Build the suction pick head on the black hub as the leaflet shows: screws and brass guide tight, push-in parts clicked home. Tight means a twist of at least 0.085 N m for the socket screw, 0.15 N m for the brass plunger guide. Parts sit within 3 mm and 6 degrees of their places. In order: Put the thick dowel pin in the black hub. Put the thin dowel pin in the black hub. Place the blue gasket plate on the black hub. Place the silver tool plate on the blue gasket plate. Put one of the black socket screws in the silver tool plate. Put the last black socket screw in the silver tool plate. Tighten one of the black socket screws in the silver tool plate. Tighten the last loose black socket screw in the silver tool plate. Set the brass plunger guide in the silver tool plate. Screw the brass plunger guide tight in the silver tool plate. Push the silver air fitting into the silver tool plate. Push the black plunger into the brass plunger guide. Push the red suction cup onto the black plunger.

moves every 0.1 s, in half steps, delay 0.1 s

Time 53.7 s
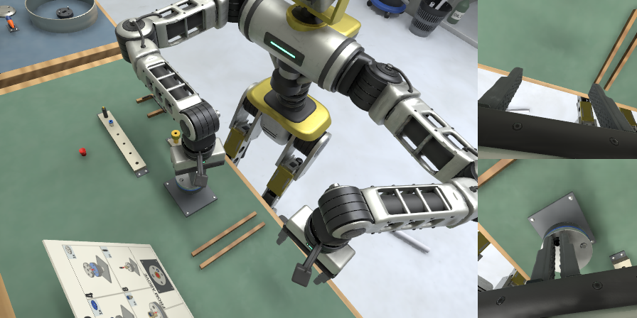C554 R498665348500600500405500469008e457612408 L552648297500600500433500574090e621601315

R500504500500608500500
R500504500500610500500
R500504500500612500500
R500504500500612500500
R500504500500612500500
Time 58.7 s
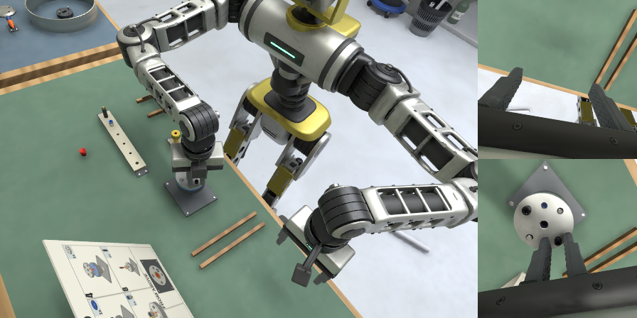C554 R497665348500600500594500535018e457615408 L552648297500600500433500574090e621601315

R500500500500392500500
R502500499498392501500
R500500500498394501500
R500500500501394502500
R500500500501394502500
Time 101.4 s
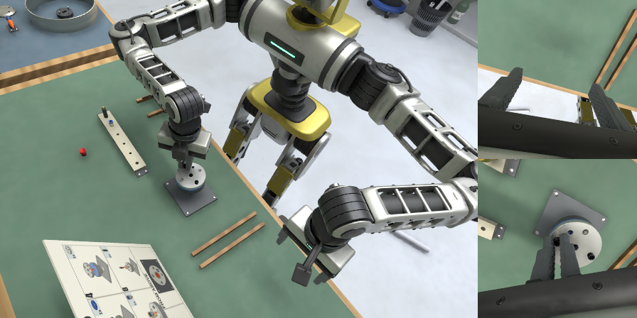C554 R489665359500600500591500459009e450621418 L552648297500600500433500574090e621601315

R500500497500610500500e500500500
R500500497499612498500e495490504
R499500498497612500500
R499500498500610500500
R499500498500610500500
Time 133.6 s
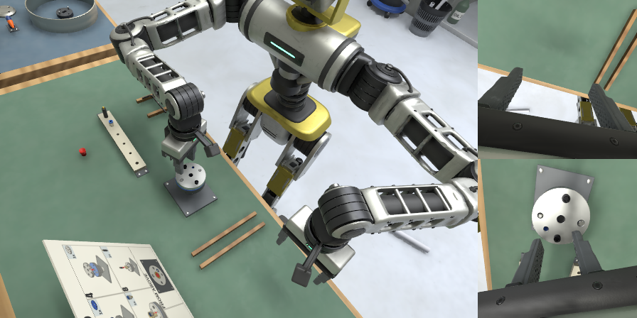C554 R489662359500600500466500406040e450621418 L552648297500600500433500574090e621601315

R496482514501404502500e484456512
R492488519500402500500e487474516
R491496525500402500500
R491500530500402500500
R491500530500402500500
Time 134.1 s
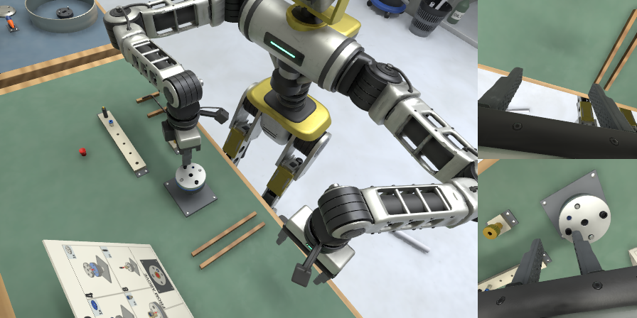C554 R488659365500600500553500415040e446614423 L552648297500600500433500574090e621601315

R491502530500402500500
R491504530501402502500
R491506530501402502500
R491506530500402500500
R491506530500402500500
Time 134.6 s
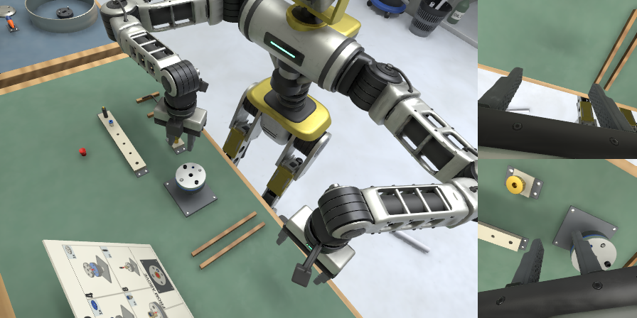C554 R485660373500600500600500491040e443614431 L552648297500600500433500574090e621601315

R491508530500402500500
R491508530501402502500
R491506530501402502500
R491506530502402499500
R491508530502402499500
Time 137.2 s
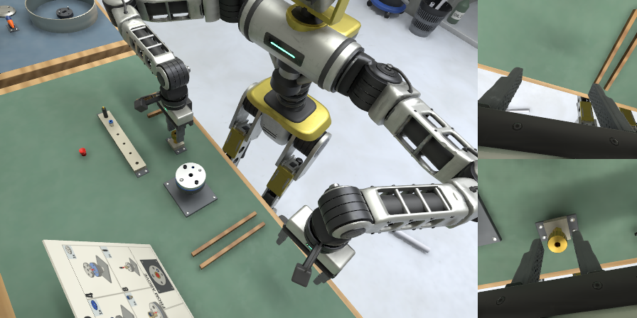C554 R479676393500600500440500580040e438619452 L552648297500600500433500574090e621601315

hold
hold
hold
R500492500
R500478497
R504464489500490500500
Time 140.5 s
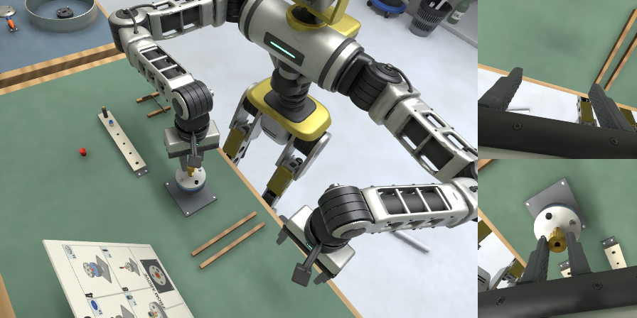C554 R493657353500600500407500463024e453609413 L552648297500600500433500574090e621601315

R500502500500546500500
R500502500500588500500
R500502500500606500500
R500502500500610500500
R500502500500612500500
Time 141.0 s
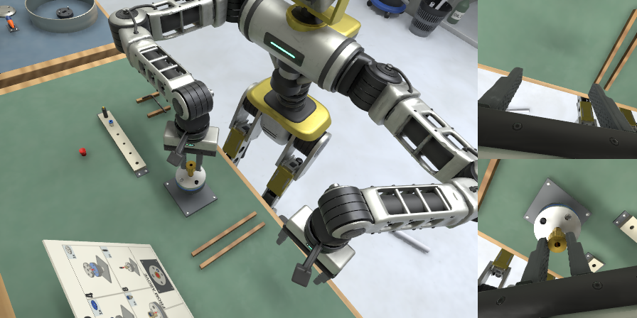C554 R493657353500600500403500525024e453610413 L552648297500600500433500574090e621601315

R500502500499612498500
R500502500499610498500
R500502500500610500500
R502502499500612500500
R502502499499612498500
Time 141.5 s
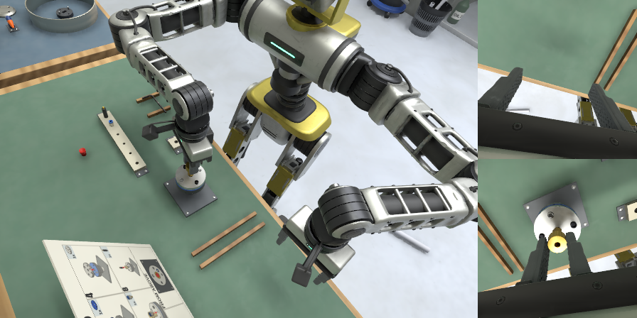C554 R493657353500600500472500596024e453610412 L552648297500600500433500574090e621601315

R502502499499610498500
R502502499499610498500
R502502499499610498500
R502502499499610498500
R502502499500610500500
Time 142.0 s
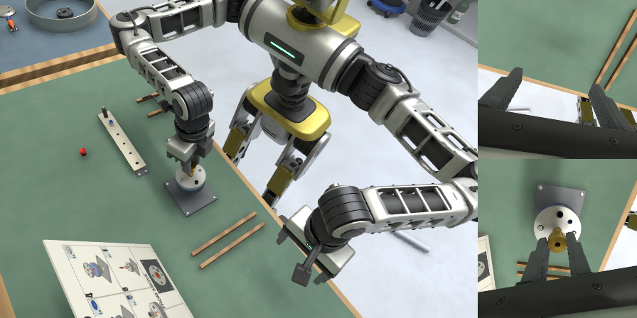C554 R493657354500600500568500573024e453611413 L552648297500600500433500574090e621601315

R502502499500612500500
R502502499500612500500
R502502499500610500500
R502502499497610500500
R500502497498610501500
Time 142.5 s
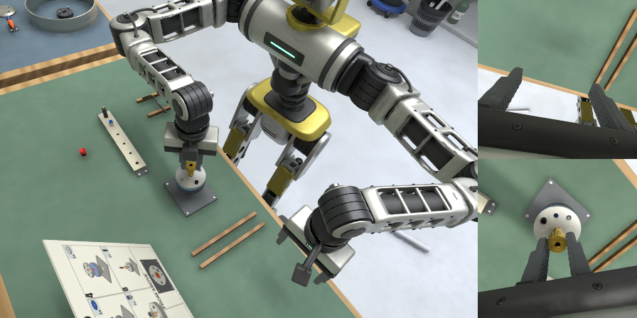C554 R493657354500600501598500479024e453612412 L552648297500600500433500574090e621601315

R500502497500610500500
R499502498499610498500
R499502498499612498500
R499502498500612500500
R499502498500610500500
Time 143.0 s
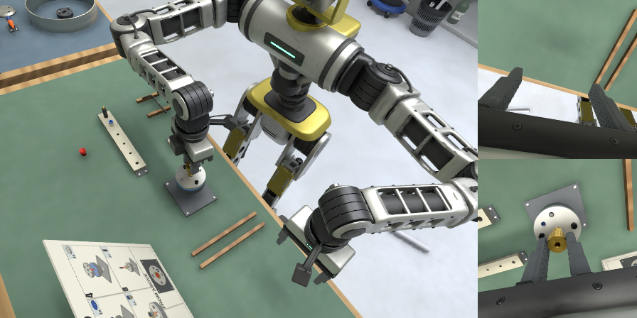C554 R494657354500600500533500405024e454613412 L552648297500600500433500574090e621601315

R500502500499610498500
R500502500500612500500
R500502500500604500500
R500502500500564500500
R500502500500524500500
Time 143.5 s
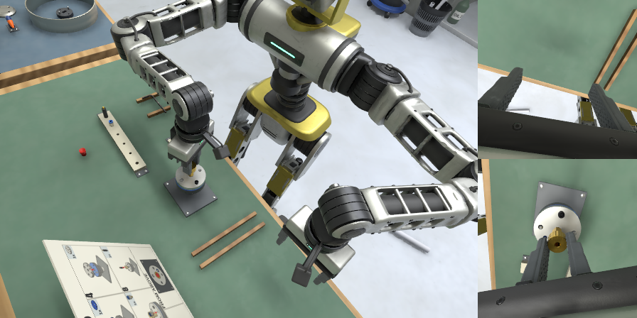C554 R494657353500600500441500419024e454615412 L552648297500600500433500574090e621601315

hold
hold
R500502500500498500515
R500502500500498500509
hold
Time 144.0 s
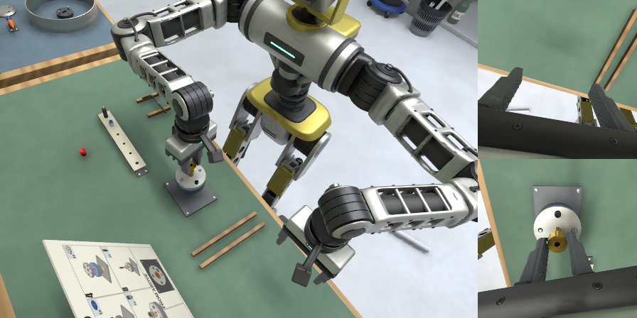C554 R494657353500600500437500422039e454615412 L552648297500600500433500574090e621601315

hold
R500500500500494500500
R500500500500456500500
R500500500500416500500
R500500500500398500500
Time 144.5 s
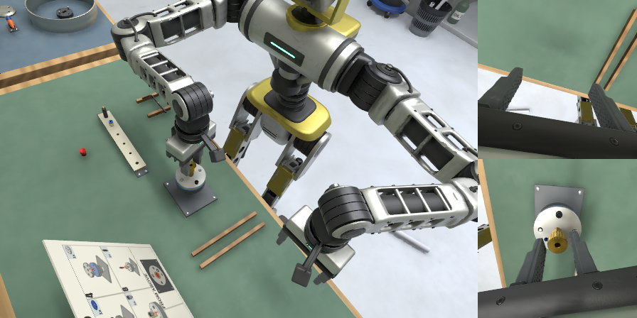C554 R494657353500600500465500406033e454614412 L552648297500600500433500574090e621601315

R500500500500394500500
R500498500500394500500
R500498500500394500500
R500500500500394500500
R499500498500394500500
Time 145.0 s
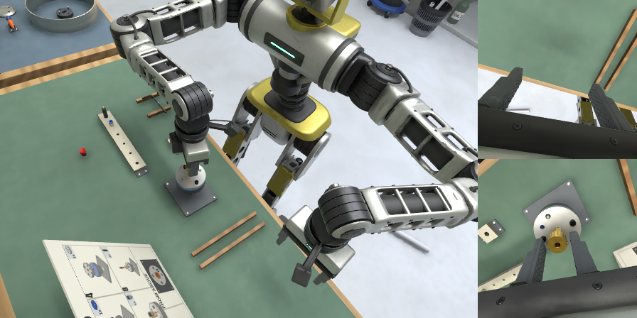C554 R494657353500600500551500414033e453613412 L552648297500600500433500574090e621601315

R499500498500394500500
R500500500498394501500
R501500502498394501500
R500500500500394500500
R500500500500394500500
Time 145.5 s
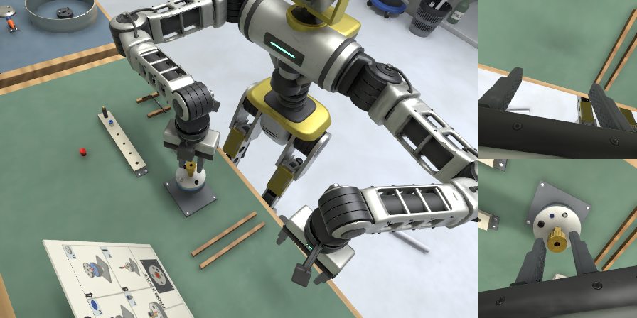C554 R494657354500600500600500495033e453612413 L552648297500600500433500574090e621601315

R500500500500394500500
R500500500500394500500
R500500500500394500500
R500500500500392500500
R500500500501392502500
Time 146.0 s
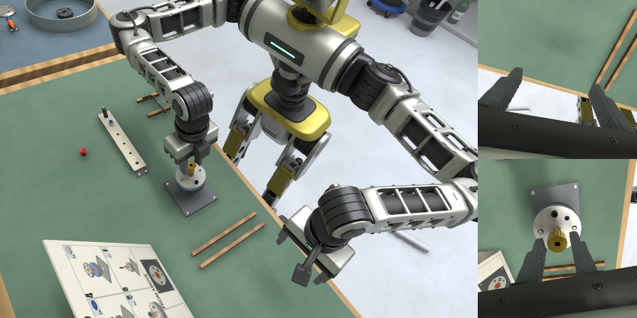C554 R494657353500600500559500581033e453611413 L552648297500600500433500574090e621601315

R498500501501394502500
R500498500500394500500
R500498500500394500500
R500500500500394500500
R500500500500394500500
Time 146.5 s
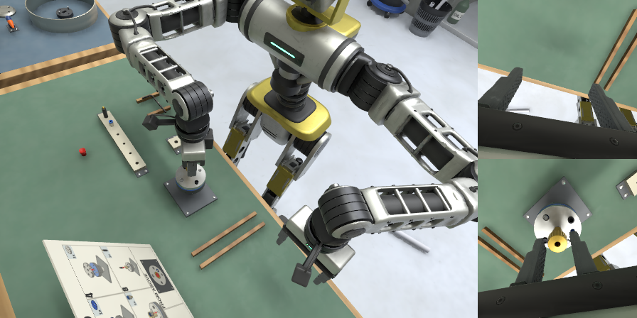C554 R493657353500600500465500594033e453610413 L552648297500600500433500574090e621601315

R500500500500394500500
R500500500500394500500
R500500500500402500500
R500500500500438500500
hold
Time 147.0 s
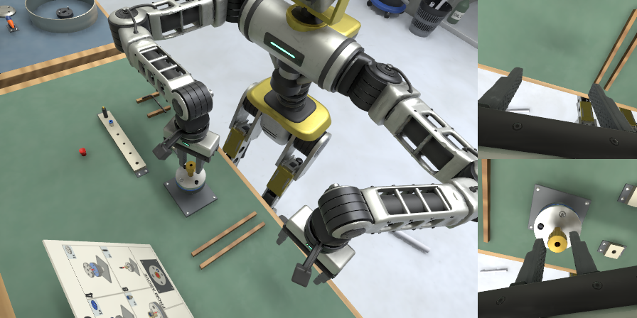C554 R493657353500600500404500528033e453609413 L552648297500600500433500574090e621601315

R500500500500496500500
hold
hold
R500500500500502500467
hold
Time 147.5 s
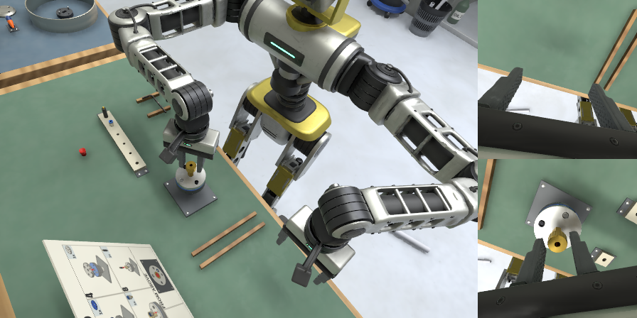C554 R493657353500600500403500524033e453609413 L552648297500600500433500574090e621601315

hold
R500500500
R500500500500506500500
R500500500500544500500
R500500500500584500500
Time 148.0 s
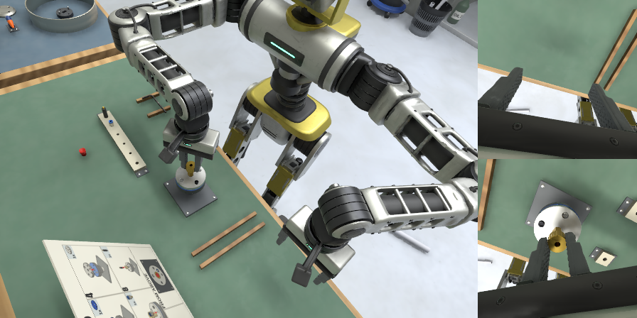C554 R493657353500600500404500530023e453609413 L552648297500600500433500574090e621601315

R500500500500602500500
R500500500500606500500
R500500500500606500500
R500500500500606500500
R500500500500606500500
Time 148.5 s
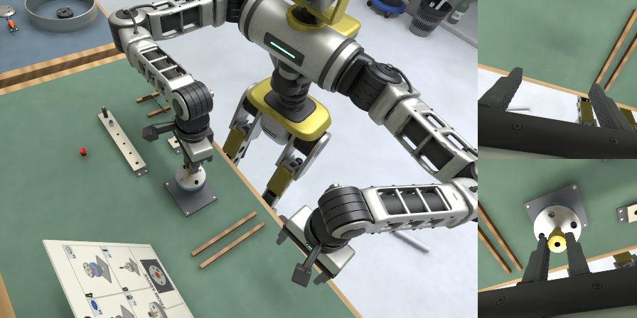C554 R493657353500600500468500595023e453610413 L552648297500600500433500574090e621601315

R500500500500606500500
R500500500500606500500
R500500500499606498500
R500500500499608498500
R500500500500608500500
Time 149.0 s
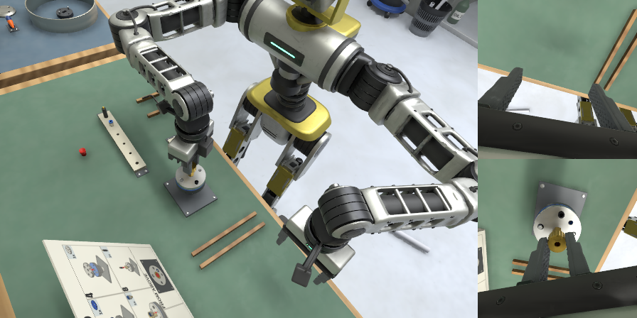C554 R493657354500600500562500579023e453610413 L552648297500600500433500574090e621601315

R500500500500606500500
R500500500500606500500
R500500500500606500500
R500500500500606500500
R500500500500606500500
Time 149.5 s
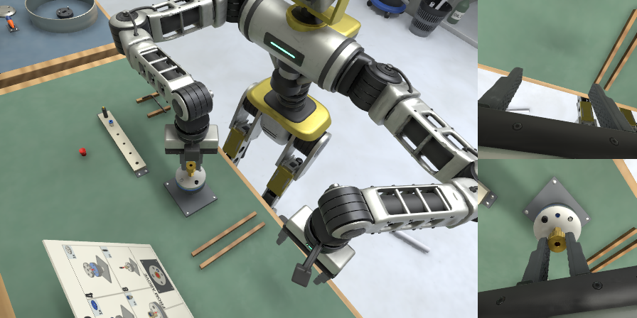C554 R493657354500600500600500491023e453611413 L552648297500600500433500574090e621601315

R500500500500606500500
R500500500500606500500
R500500500500608500500e502510499
R500500500500608500500 Le497494500
R500500500500606500500
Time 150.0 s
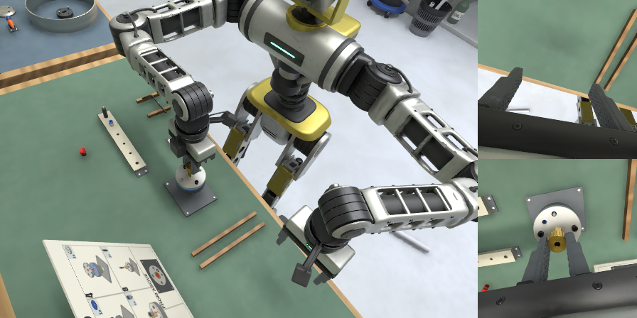C554 R493657354500600500547500412023e453613412 L552648297500600500433500574090e621601315

R500500500499606498500
R500500500499606498500
R500500500500606500500
R500500500500600500500
R500500500500562500500
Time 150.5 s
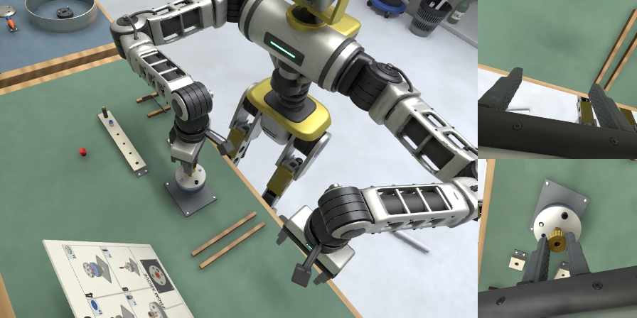C554 R493657353500600500453500412023e453614412 L552648297500600500433500574090e621600315

R500500500500522500500
hold
hold
R500500500500500500514
R500500500500500500510
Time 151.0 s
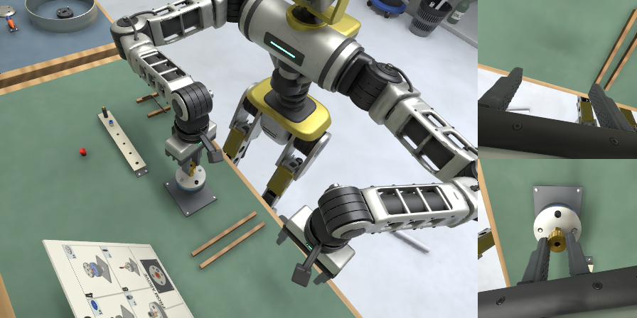C554 R493657354500600500437500422023e454614412 L552648297500600500433500574090e621600315

hold
hold
R500500500500494500500
R500500500500456500500
R500500500500416500500
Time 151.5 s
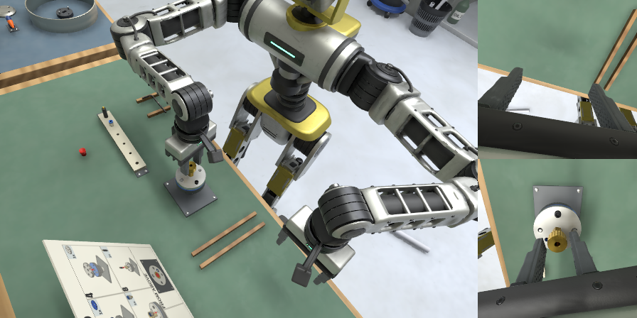C554 R493657354500600500442500419033e453614412 L552648297500600500433500574090e621600315

R500500500500398500500
R500500500500394500500
R500500500498394501500
R500500500498394501500
R500500500500394500500
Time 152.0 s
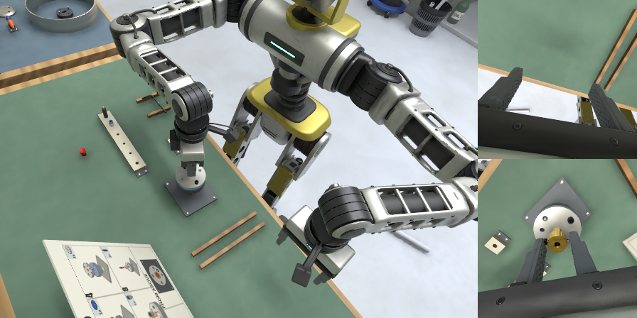C554 R494657353500600500532500405033e453612413 L552648297500600500433500574090e621600315

R500500500500394500500
R500500500500394500500
R500500500500394500500
R500500500500394500500
R500500500500394500500
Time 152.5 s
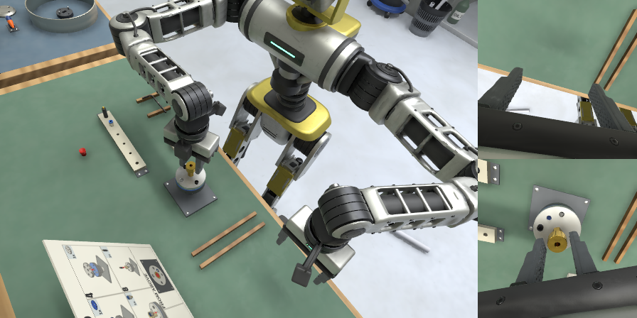C554 R494657353500600500597500475033e453611413 L552648297500600500433500574090e621600315

R500500500498394501500
R500500500498394501500
R498500501501392502500
R500500500501392502500
R500500500500394500500
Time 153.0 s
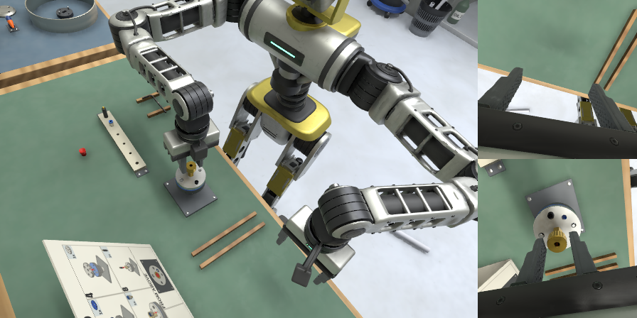C554 R493657354500600500574500567033e453610413 L552648297500600500433500574090e621600315

R500500500500394500500
R499500498500394500500
R500500500500394500500
R500500500500394500500
R500500500500394500500
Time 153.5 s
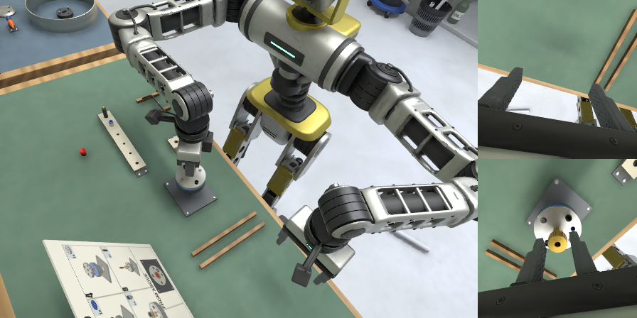C554 R493657354500600500484500599033e453610413 L552648297500600500433500574090e621600315

R500500500500394500500
R500500500501394502500
R500500500501394502500
R500500500500402500500
R500500500500438500500
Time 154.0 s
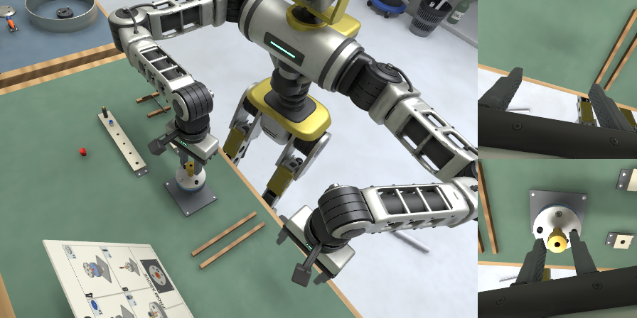C554 R493657353500600500409500542033e453609413 L552648297500600500433500574090e621600315

R500500500500476500500
hold
hold
R500500500500502500467
hold
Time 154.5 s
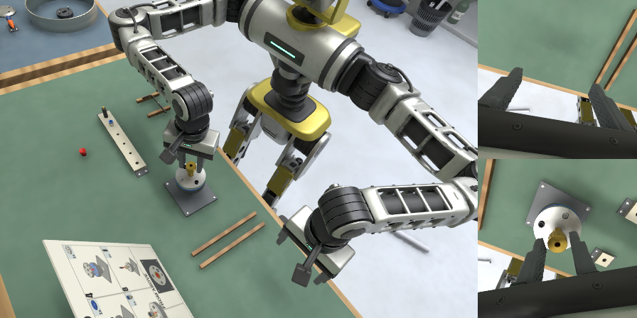C554 R493657353500600500403500524033e453609413 L552648297500600500433500574090e621600315

hold
hold
R500500500500506500500
R500500500500544500500
R500500500500584500500
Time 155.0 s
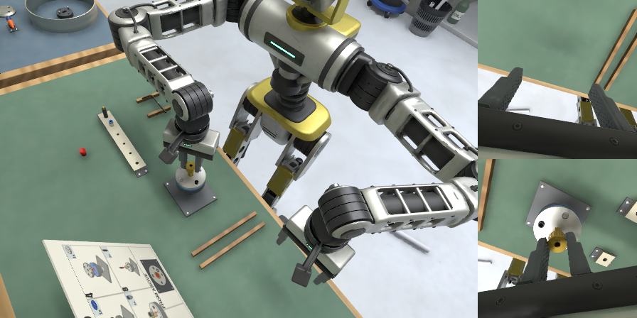C554 R493657353500600500405500530024e453609413 L552648297500600500433500574090e621600315

R500500500500602500500
R500500500500606500500
R500500500499606498500
R500500500499606498500
R500500500500606500500
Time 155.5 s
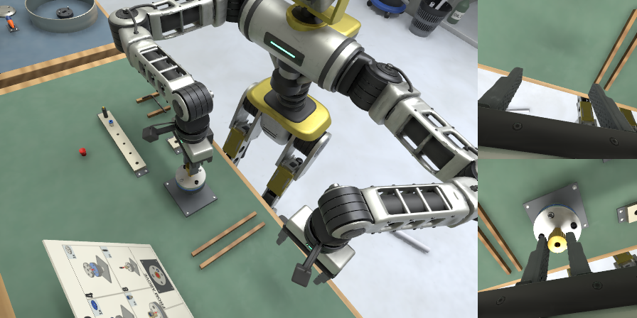C554 R493657353500600500468500595024e453610413 L552648297500600500433500574090e621600315

R500500500500608500500
R500500500499608498500
R500500500500606500500
R500500500500606500500
R500500500500606500500
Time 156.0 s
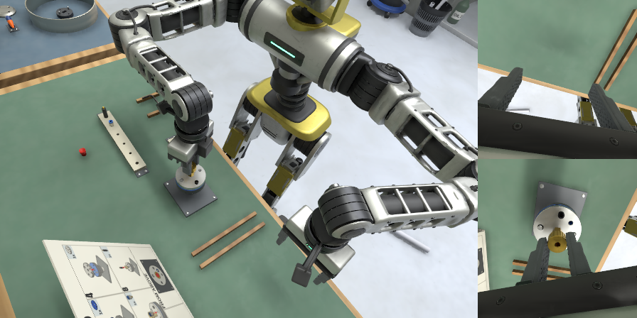C554 R493657354500600500562500578024e453610413 L552648297500600500433500574090e621600315

R500500500500606500500e502510499
R500500500500606500500
R500500500500606500500
R500500500500606500500
R500500500500606500500
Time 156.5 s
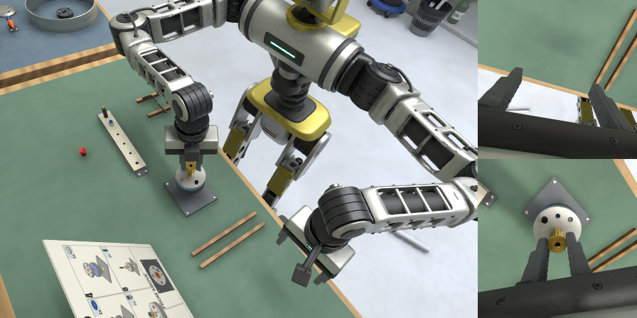C554 R493658354500600501600500491024e453612413 L552648297500600500433500574090e621600315

R500500500500606500500
R500500500500608500500
R500500500500608500500
R500500500500606500500
R500500500498606501500
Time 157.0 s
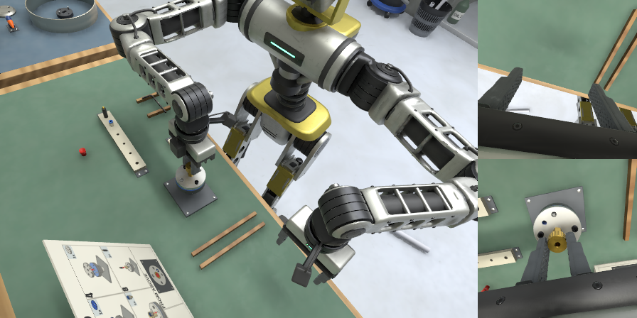C554 R494658354500600500547500412024e453613412 L552648297500600500433500574090e621600315

R500500500500606500500
R500500500500606500500
R500500500500606500500
R500500500500600500500
R500500500500564500500
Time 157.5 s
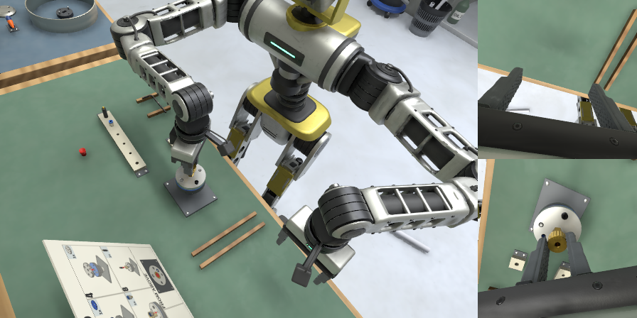C554 R494658353500600500453500412024e454614412 L552648297500600500433500574090e621600315

hold
hold
hold
R500500500500500500515
R500500500500500500509
